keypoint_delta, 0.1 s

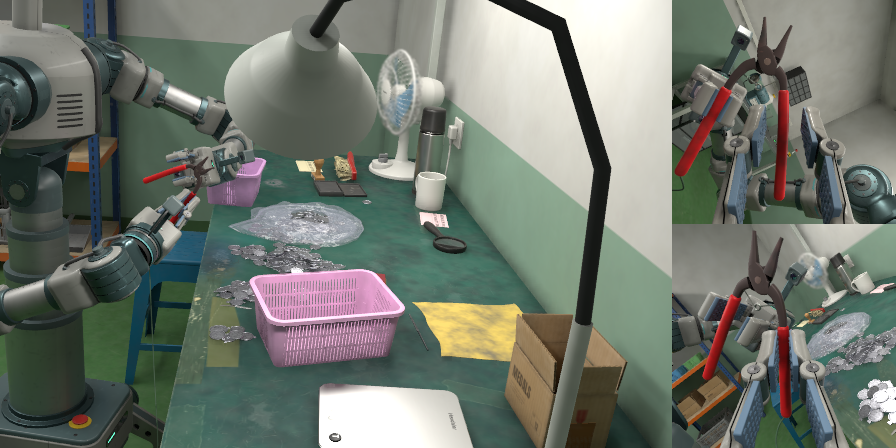R -223 406 1164, 32 -24 92, 82 55 -14, 8. L -244 361 1206, -16 -24 -96, -35 -89 28, 30. Camera 643, 3 34 94, 100 -8 0

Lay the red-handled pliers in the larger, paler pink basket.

R500500500507504499494495501 L501502505
